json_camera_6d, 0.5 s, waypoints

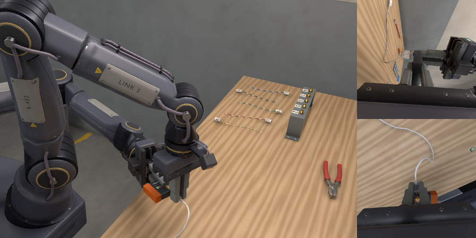R 0 166 833, -5 87 50, -77 28 -57, 10. L -33 153 870, 47 46 -75, 5 -87 -50, 17. Camera 689, 5 -87 -49
{"right": {"position": [0.000, 0.166, 0.833], "rotation": [0.632, 0.412, -0.656, -0.774, 0.284, -0.566], "gripper": 0.010}, "left": {"position": [-0.033, 0.153, 0.870], "rotation": [0.881, -0.199, 0.428, 0.045, -0.867, -0.497], "gripper": 0.017}}

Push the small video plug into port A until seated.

{"right": {"position": [-0.005, 0.163, 0.838], "rotation": [0.632, 0.413, -0.656, -0.773, 0.285, -0.567], "gripper": 0.000}, "left": {"position": [-0.033, 0.153, 0.870], "rotation": [0.880, -0.188, 0.435, 0.054, -0.872, -0.487], "gripper": 0.000}}
